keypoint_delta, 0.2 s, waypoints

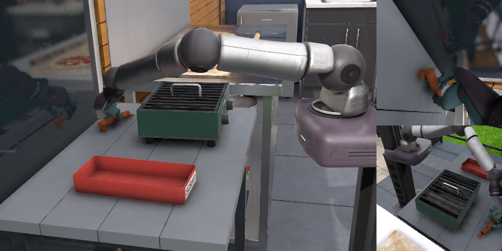R -266 498 1346, 28 79 55, -89 0 46, 18, tips 15 31 124, 24 65 125, 6 64 125, -10 40 65, -21 39 59. Base. Camera 1345, -1 37 93, 100 4 0

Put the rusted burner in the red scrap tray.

R500500500484500509516500492t501521494i499488497m499488496r500500497l501500497 B500500500
